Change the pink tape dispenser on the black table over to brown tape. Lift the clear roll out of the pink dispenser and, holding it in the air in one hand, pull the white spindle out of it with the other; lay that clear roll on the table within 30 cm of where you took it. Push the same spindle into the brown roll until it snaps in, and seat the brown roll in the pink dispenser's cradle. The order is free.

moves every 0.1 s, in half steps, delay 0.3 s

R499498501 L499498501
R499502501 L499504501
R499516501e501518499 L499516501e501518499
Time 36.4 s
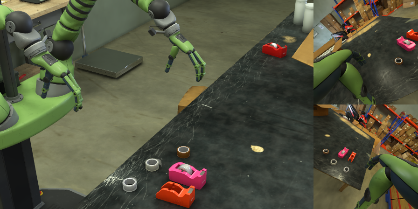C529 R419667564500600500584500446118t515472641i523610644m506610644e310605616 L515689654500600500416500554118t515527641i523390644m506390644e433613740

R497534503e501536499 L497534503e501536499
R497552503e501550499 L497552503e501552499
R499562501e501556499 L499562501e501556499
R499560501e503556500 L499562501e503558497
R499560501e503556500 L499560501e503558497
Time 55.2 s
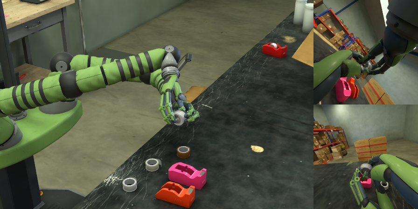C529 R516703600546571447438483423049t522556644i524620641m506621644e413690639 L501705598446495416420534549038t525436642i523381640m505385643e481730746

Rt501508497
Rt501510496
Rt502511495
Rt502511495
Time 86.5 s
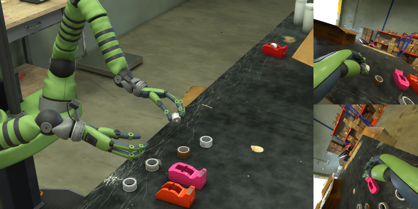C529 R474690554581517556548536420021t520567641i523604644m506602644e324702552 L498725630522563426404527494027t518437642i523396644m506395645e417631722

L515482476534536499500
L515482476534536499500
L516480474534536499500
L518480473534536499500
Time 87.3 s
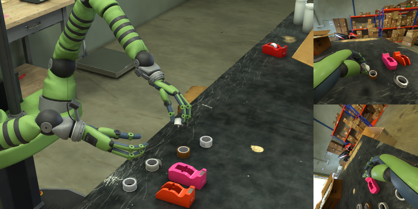C529 R474690554581517556548536420021t520567641i523604644m506602644e324702552 L501721622496588453412519543027t518437642i523396644m506395645e430635728

L515536464523526499500
L513542466520522499500
L512540470516518501500
L508530480511512500500
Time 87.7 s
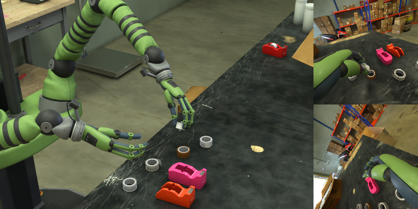C529 R474690554581517556548536420021t520567641i523604644m506602644e324702552 L504722617489595469421510561027t518437642i523396644m506395645e439642724

hold
L500506497
hold
hold
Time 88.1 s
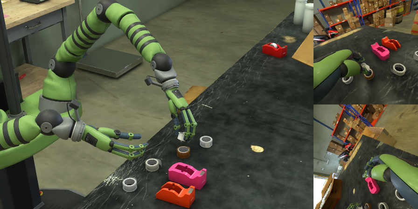C529 R474690554581517556548536420021t520567641i523604644m506602644e324702552 L506728613486597479427505568027t518437642i523396644m506395645e443647719

hold
L500510500
L499522499497500500500
L499530499
L497530500
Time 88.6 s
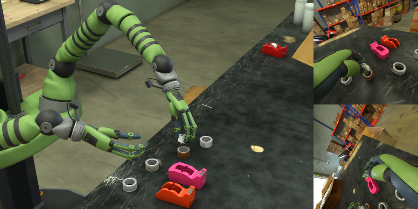C529 R474690554581517556548536420021t520567641i523604644m506602644e324702552 L506729612487597480428504569027t518437642i523396644m506395645e443648718

L500522503
L503516506
L506508508
L506504508
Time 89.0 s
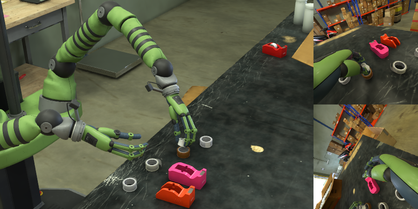C529 R474690554581517556548536420021t520567641i523604644m506602644e324702552 L506734612486597479428505569027t518437642i523396644m506395645e445650717

L506502508504500496500
L502500507508500491500
L496500502517500483500
L491500495523498475500
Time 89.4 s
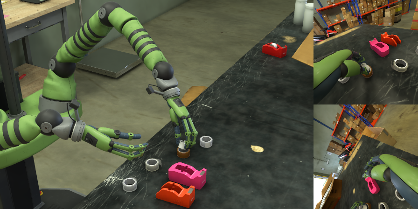C529 R474690554581517556548536420021t520567641i523604644m506602644e324702552 L506736613487597479428505569027t518437642i523396644m506395645e445650717

L488502492530498471500
L487502490533498468500
L488504492530498468500
L490502493528498471500
